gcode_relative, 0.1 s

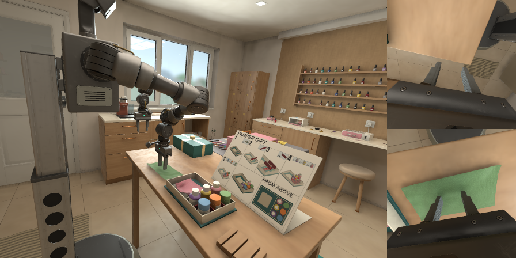R 374 -115 30, 0 1 -100, -5 100 1, 45. L 379 221 162, 0 0 -100, -100 2 0, 49. Base. Camera -50 -936 466, 59 78 -22, 80 -59 8

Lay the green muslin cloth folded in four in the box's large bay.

T1 G91 G1 X0.1 Y0.3 Z-2.8
